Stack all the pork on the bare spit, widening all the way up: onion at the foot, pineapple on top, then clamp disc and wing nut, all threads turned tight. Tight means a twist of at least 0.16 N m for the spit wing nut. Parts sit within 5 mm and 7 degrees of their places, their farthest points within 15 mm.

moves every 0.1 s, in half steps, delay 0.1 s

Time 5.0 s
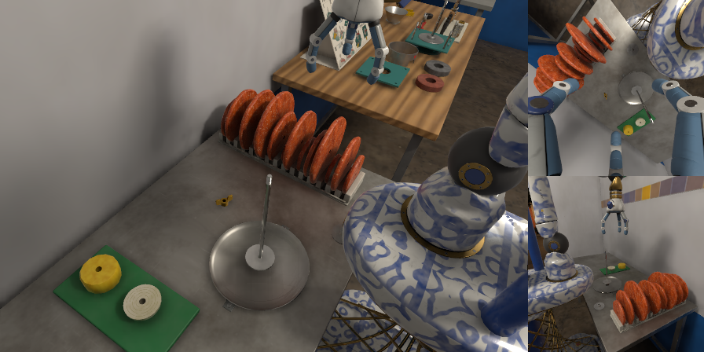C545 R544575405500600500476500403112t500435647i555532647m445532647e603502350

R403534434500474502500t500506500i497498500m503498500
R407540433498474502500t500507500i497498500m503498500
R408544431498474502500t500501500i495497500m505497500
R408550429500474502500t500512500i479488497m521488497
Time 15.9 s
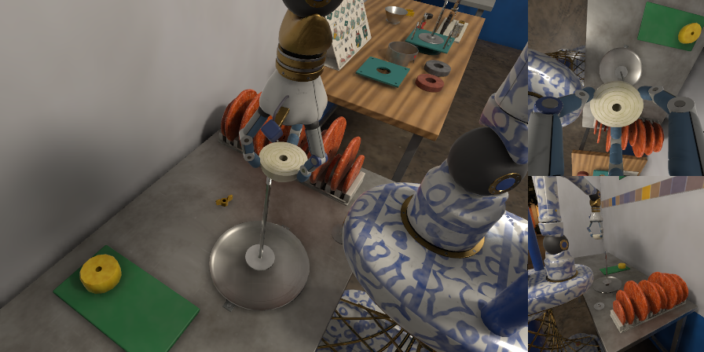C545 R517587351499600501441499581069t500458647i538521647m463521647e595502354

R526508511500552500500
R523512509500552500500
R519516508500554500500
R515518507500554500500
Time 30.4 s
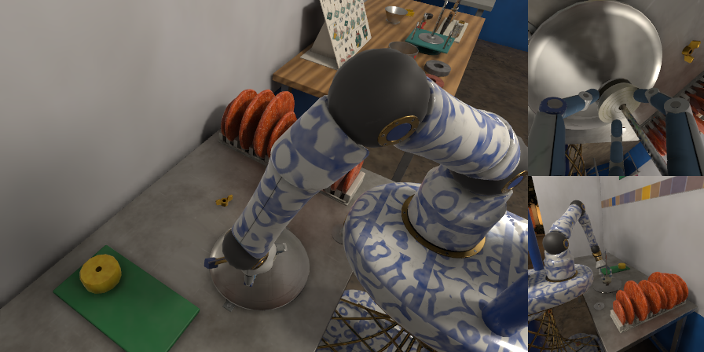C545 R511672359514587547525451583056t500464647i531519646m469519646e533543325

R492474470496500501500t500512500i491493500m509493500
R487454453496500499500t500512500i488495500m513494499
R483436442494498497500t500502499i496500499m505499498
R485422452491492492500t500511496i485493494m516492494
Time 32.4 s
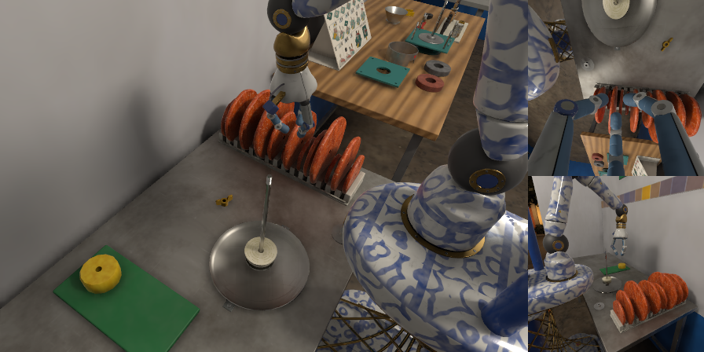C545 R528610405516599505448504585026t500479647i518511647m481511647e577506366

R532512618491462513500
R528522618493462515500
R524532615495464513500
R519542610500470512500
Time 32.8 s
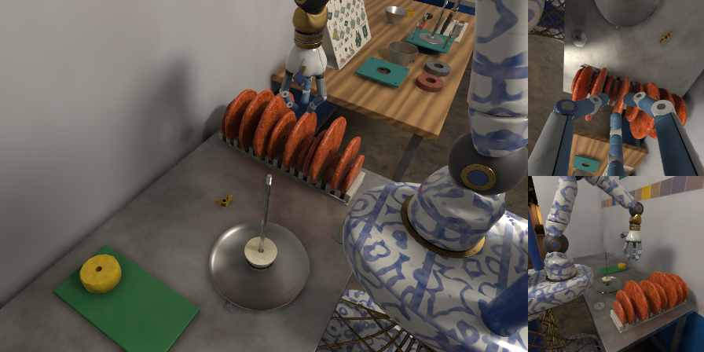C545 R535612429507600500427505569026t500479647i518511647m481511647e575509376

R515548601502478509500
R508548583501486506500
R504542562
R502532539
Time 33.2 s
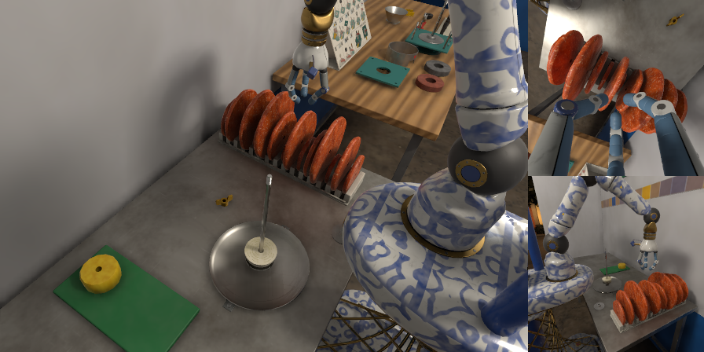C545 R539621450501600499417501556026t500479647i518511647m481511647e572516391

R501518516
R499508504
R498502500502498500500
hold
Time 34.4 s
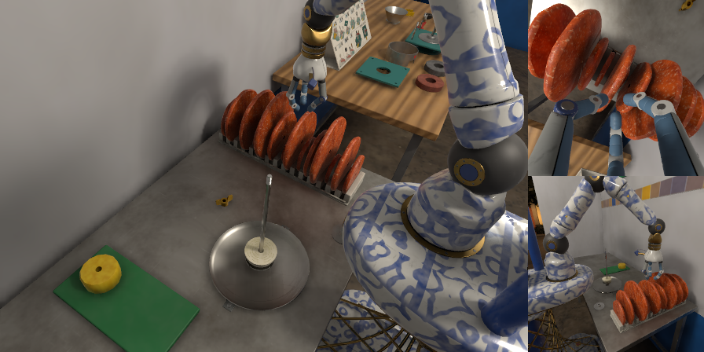C545 R541632456500600500416500554026t500479647i518511647m481511647e569521398

R504546501
R502544500
R500538500
R500528500
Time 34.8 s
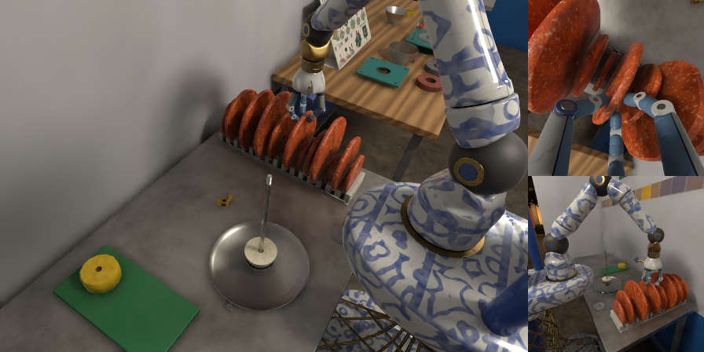C545 R542642457500600500416500554026t500479647i518511647m481511647e568525402

R500514500
R500506498
hold
R500500500
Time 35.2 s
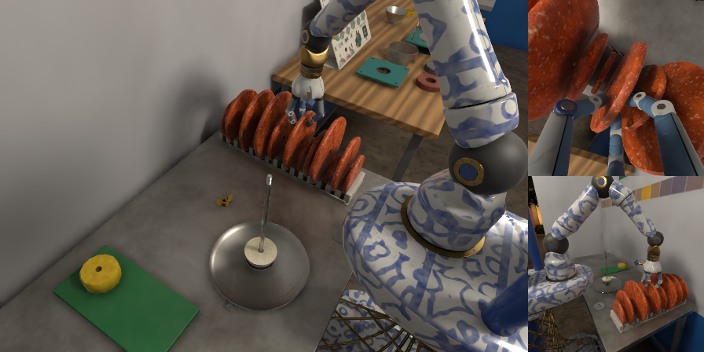C545 R542645457500600500416500554026t500479647i518511647m481511647e567526403

Rt500503500i497498500m503498500
Rt500505500i495497500m505497500
hold
Rt500505500i495497500m505497500
Rt500500499i494497500m505497500
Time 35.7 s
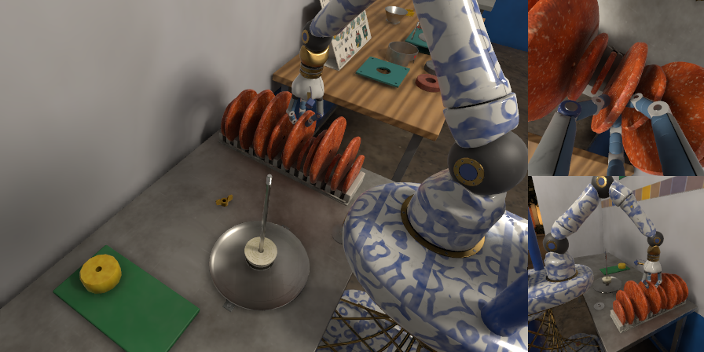C545 R542645457500600500416500554018t500482647i514509647m485509647e567526403

Rt500500499i494496499m501499499
Ri493495499
Rt500501500i494495499
Ri494496499
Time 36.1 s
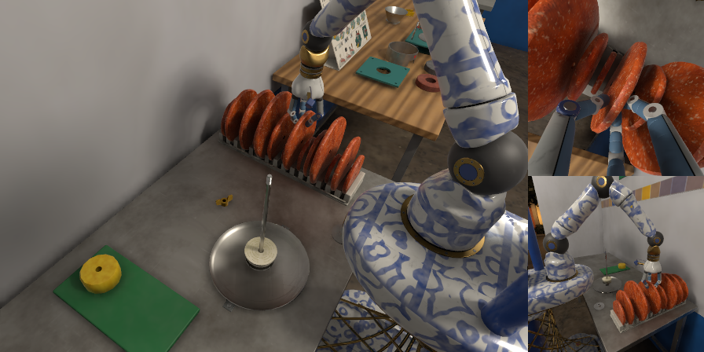C545 R541645457500600500416500554014t500481647i509506648m487507646e567526403

Rt500506498i492495495m507496497
Rt500515492i482489486m518490489
Rt500523487i474483477m527485481
Rt500524486i475482477m524485481
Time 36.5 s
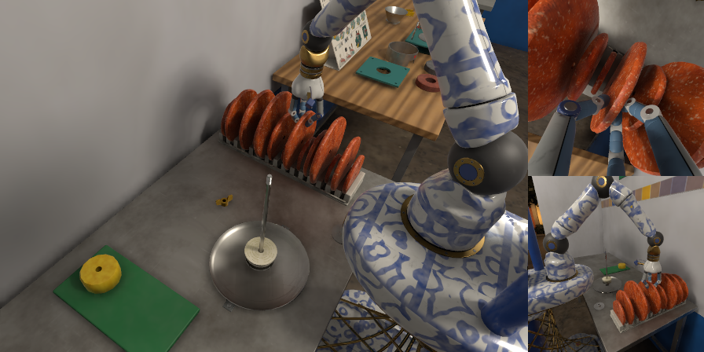C545 R542645457500600500416500554006t500482646i504505646m492505644e567526403

Rm524486481
Ri476483478
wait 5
Rt500523487i477482479
hold
R500496500
hold
hold
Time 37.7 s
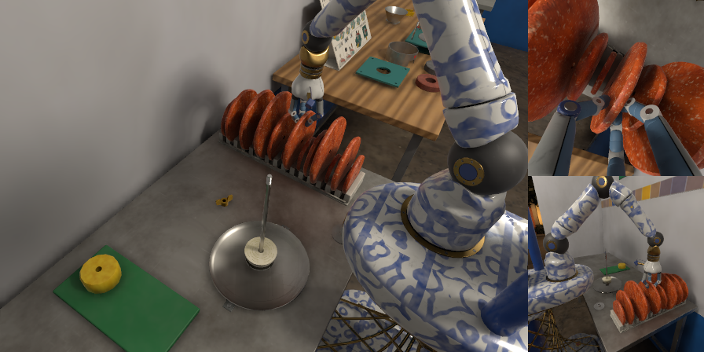C545 R541645457500600500416500554004t500483646i504504645m493505644e567527404

hold
R500492498
R500486498
R500476500
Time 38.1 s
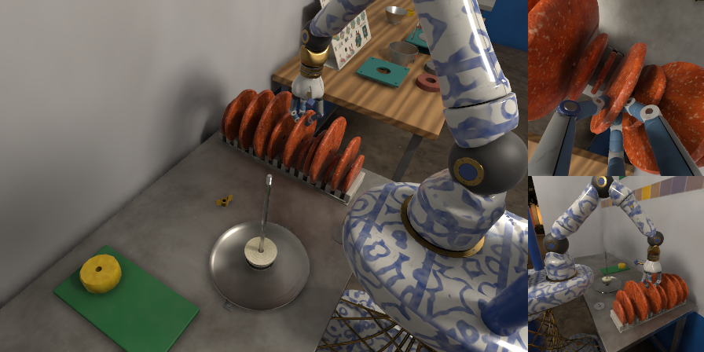C545 R541644457500600500416500554004t500483646i504504645m493505644e567526403

R500466500
R500452500
R500442500
R500426500t500524486i478482479
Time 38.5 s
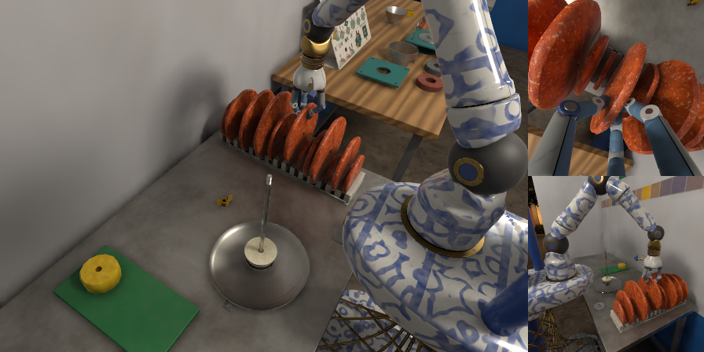C545 R541637457500600500416500554004t500483646i504504645m493505644e568523401

R502412500
R502396498
R507388495
R514386491
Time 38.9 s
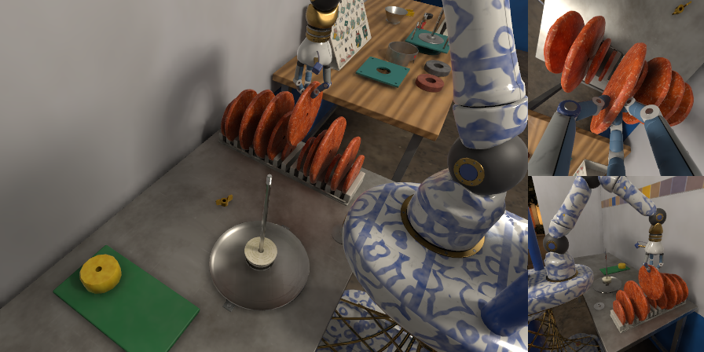C545 R542618456500600500416500554004t500483646i504504645m494505643e573517394

R523388486
R537398479
R549412469i479481480
R561426457
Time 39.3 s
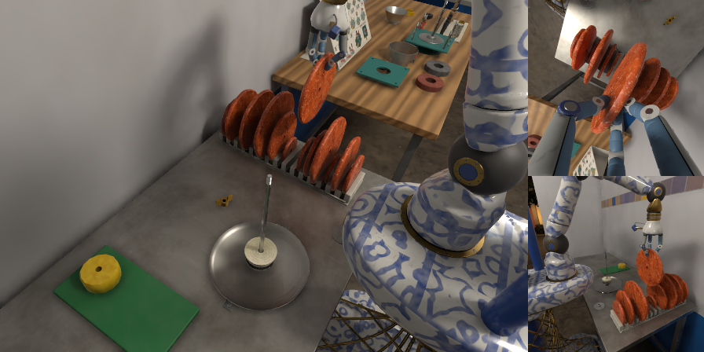C545 R547596453500600501416500554004t500483646i504504645m494505643e580510384

R571442451
R578466446
R582488447
R577512450
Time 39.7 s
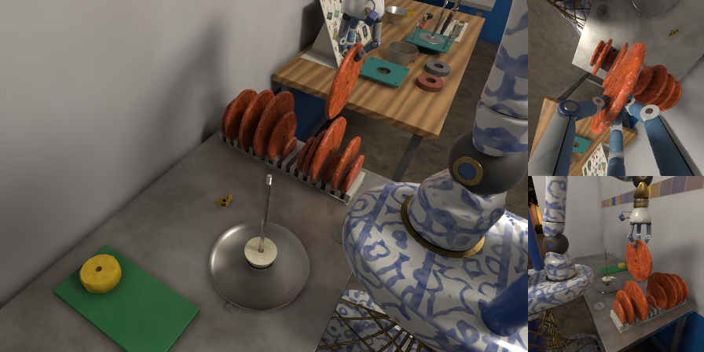C545 R562586442499600501416499554004t500483646i504504645m494505643e590504371

R570526457
R553534468
R537532479
R520524490
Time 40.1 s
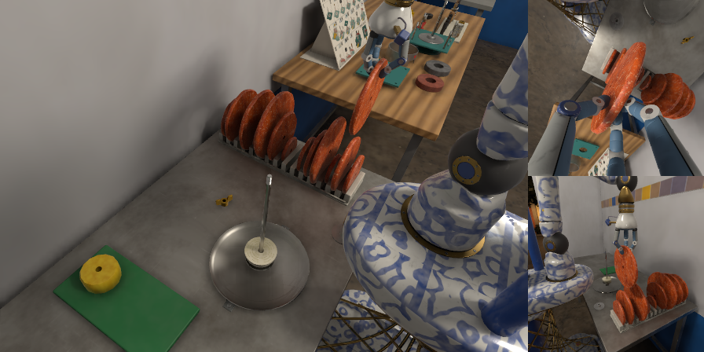C545 R575592434500600500416499554004t500483646i504504645m494505643e597502361

R509512496
hold
R500500500
hold
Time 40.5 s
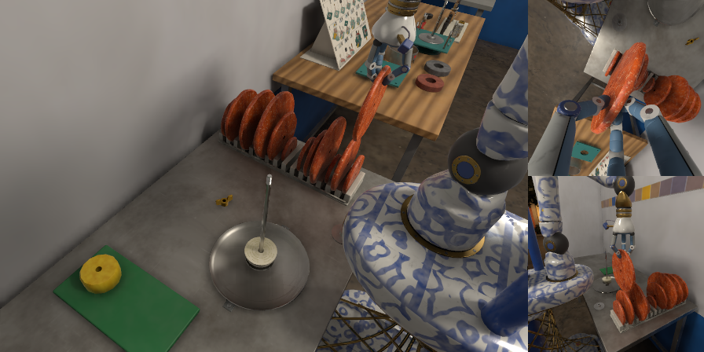C545 R577595433500600500416500554004t500483646i504504645m494505643e598502361

hold
Rt499525485i480481481
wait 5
R500498500
hold
hold
R503508496500502498500
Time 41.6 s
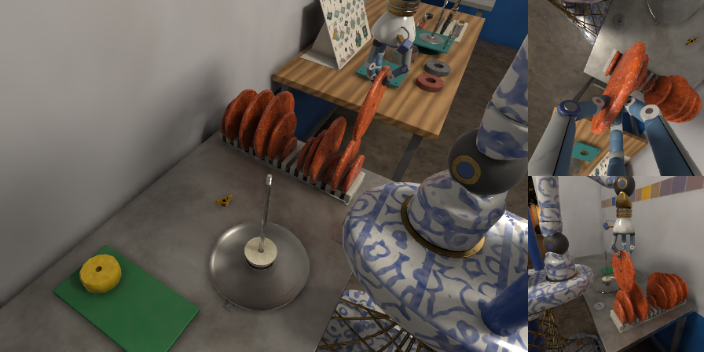C545 R577595433500600500416500554004t500483646i504504646m494505643e597502361

R505518495
R505528495
R502534498
R498536500
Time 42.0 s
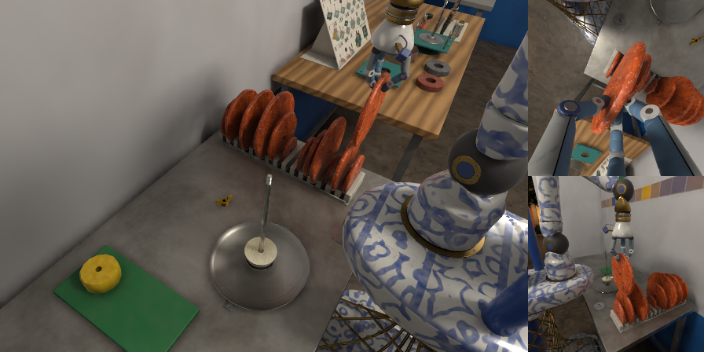C545 R578600432501600500417501555004t500483646i504504646m494505643e597502362

R495532503
R493530503t499525485i481480482
R493532505
R496538501
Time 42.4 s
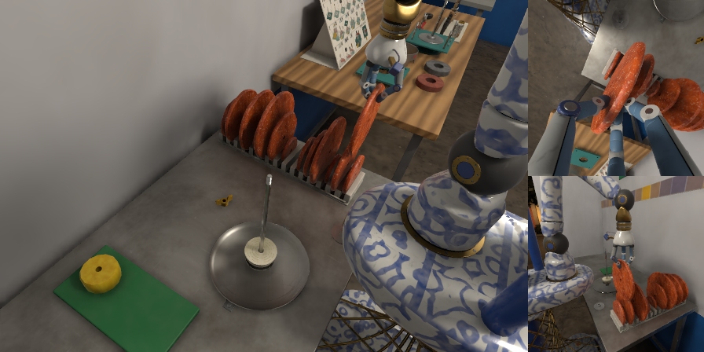C545 R577608433501600500417501555004t500483646i504504646m494505643e595503366

R498546502
R500552500
R500556500
R500556500
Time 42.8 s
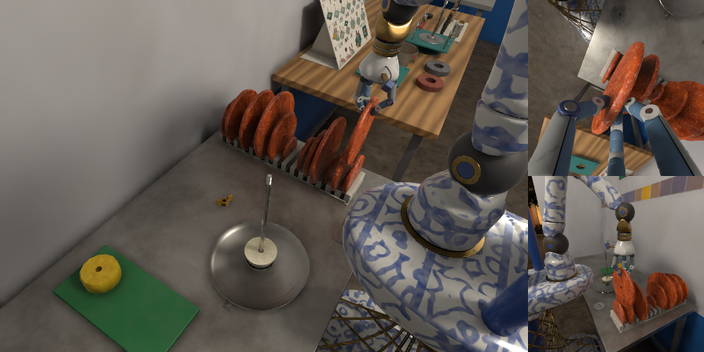C545 R576618433501600500417501555004t500483646i505504646m494505643e592504371

R500556500
R502554498
R502546498
R502534498
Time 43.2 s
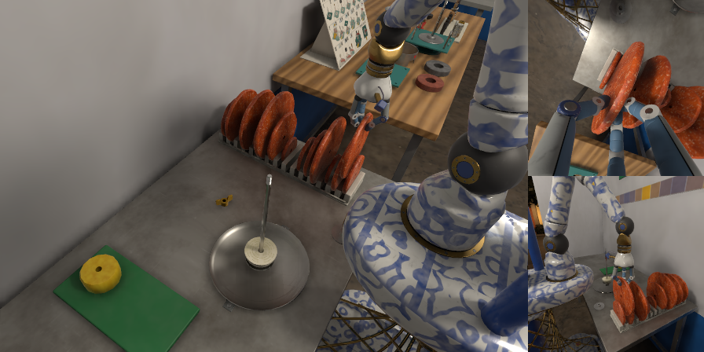C545 R576630433501600500417501555004t500483646i505504646m494505643e588507379

R502524498
R502516498
R502510498
R500504498498500500500
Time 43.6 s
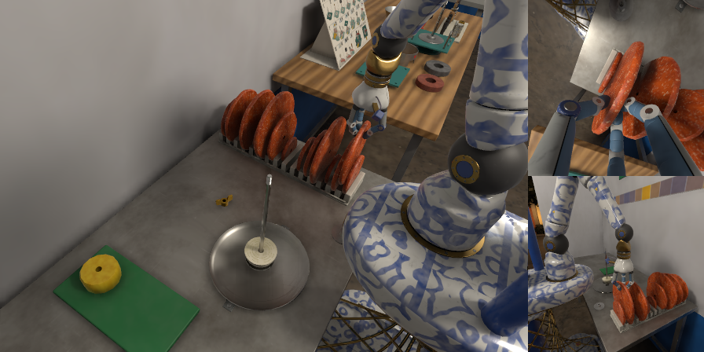C545 R577636433501600500417501555004t500483646i505504646m494505643e586509384

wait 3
Rt499531479i474477473m528482474
Rt499525484i478481479m523486480
Rt500509496i492493495m508495495
Rt500499500i501500500m499500500
Rt500499500i501501500m499501500
